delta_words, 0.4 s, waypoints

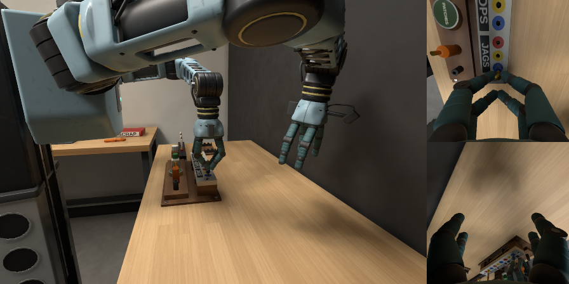R 211 158 486, -11 99 9, -64 0 -76, 110, tips 19 -63 131, 19 63 131, -19 63 131, -19 -63 131. L -15 210 574, 0 100 0, 98 0 18, 5, tips 19 10 131, 19 -10 132, -19 -6 130, -19 5 130. Base. Camera 309, 0 25 97, 100 1 0

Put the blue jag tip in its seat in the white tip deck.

R right 0 close 1t500501500i500500500m500500500r500499500 L down 6 tipaway 0 open 7t500505500i500495500m500495500r500505500
